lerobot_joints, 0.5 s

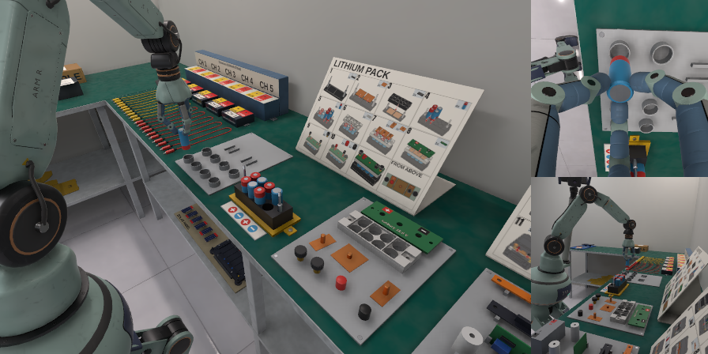R joints -41 19 97 -9 55 75, 364 317 112, 0 -1 -100, 87 -49 0, 21, tips 0 -18 146, 17 10 146, -16 9 147. Torso joints 179. Base. Camera 73 -491 490, 48 67 -57, 79 -62 -5
{"j1.pos": -40.9, "j2.pos": 19.5, "j3.pos": 97.4, "j4.pos": -9.0, "j5.pos": 55.4, "j6.pos": 74.8, "grip.pos": 15, "thumb_x.pos": 0.0, "thumb_y.pos": -18.2, "thumb_z.pos": 146.5, "index_x.pos": 16.6, "index_y.pos": 9.7, "index_z.pos": 146.5, "middle_x.pos": -16.2, "middle_y.pos": 9.4, "middle_z.pos": 146.6, "t1.pos": 178.5, "forward.pos": 0.0, "left.pos": 0.0, "turn_left.pos": 0.0}

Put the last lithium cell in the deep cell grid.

{"j1.pos": -33.4, "j2.pos": 9.4, "j3.pos": 102.0, "j4.pos": -7.2, "j5.pos": 60.0, "j6.pos": 65.9, "grip.pos": 5, "thumb_x.pos": 0.0, "thumb_y.pos": -12.7, "thumb_z.pos": 143.9, "index_x.pos": 9.8, "index_y.pos": 6.3, "index_z.pos": 143.6, "middle_x.pos": -8.6, "middle_y.pos": 4.9, "middle_z.pos": 143.4, "t1.pos": 178.5, "forward.pos": 0.0, "left.pos": 0.0, "turn_left.pos": 0.0}
